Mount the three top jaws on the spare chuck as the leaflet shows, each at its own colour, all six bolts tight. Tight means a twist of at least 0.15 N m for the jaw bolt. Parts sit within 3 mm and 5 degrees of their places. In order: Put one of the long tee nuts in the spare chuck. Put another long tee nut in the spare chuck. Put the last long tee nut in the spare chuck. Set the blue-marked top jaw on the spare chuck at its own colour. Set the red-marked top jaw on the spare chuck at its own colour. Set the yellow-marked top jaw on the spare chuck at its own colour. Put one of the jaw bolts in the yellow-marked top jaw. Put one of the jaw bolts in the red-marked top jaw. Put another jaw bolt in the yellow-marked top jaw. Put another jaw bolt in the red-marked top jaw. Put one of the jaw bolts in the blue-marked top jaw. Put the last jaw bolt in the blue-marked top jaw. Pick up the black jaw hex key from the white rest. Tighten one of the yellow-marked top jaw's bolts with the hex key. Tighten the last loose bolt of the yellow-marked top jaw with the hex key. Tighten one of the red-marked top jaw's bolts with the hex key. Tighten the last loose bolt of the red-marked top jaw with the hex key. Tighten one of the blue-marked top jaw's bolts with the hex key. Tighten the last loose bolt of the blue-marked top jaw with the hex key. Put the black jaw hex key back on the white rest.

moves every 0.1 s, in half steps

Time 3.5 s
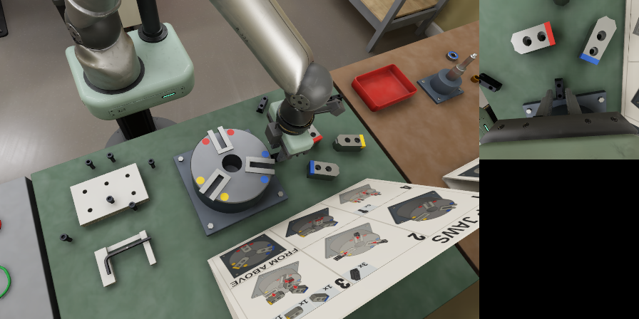C563 R536647327500600500534500406025e468542363

R499504498500500500500
hold
R500500500
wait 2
R500506500500502500500
R500512500
R500512500500502500500
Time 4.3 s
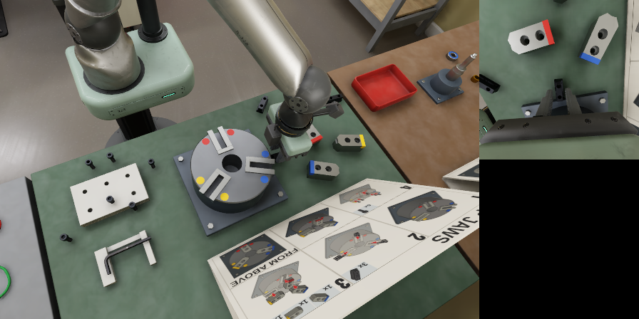C563 R536649326500600500533500406025e468542363

R500508500
hold
hold
R500500500500500500475
hold
